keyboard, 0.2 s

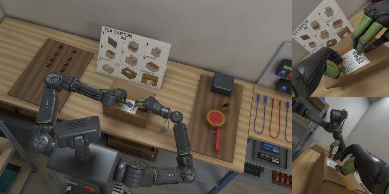R 57 1441 812, -69 64 33, -58 -77 28, 18, tips 15 30 124, 23 62 125, 6 62 125, -10 41 66, -21 39 60. L -31 1462 845, 6 100 0, -33 1 -94, 19, tips 16 -32 123, 21 -66 125, 4 -66 124, -12 -69 121, -27 -71 109. Base. Camera 1582, 6 85 52, 100 -7 0

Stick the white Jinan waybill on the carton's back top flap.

R> d1 x1 L> z16 thumb -1 3 1 index 1 -1 0 middle 0 -2 1
